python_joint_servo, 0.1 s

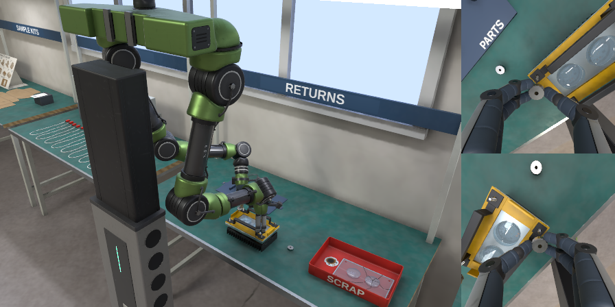R joints 9 -25 106 35 -59 117, 341 -205 896, -1 0 -100, -74 -67 0, 16, tips 0 -16 145, 12 17 146, -12 16 146. L joints -28 13 68 37 -96 69, 431 -39 895, 0 0 -100, -74 -67 0, 15, tips 0 16 144, 12 -16 146, -12 -17 146. Torso joints 822. Base. Camera -676 -916 1862, 68 58 -45, 65 -76 0
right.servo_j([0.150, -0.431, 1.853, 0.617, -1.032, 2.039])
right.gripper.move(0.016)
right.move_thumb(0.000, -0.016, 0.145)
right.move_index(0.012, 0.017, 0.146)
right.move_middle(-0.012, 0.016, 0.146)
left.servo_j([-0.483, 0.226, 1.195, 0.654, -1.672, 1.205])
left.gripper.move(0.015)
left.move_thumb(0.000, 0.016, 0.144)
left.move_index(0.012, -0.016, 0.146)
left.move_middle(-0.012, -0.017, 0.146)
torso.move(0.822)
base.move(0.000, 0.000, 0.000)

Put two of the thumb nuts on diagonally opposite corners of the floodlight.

right.servo_j([0.160, -0.424, 1.845, 0.621, -1.036, 2.030])
right.gripper.move(0.001)
right.move_thumb(0.000, -0.008, 0.142)
right.move_index(0.012, 0.009, 0.144)
right.move_middle(-0.012, 0.009, 0.144)
left.servo_j([-0.485, 0.236, 1.178, 0.655, -1.664, 1.203])
left.gripper.move(0.001)
left.move_thumb(0.000, 0.009, 0.142)
left.move_index(0.012, -0.010, 0.144)
left.move_middle(-0.012, -0.010, 0.144)
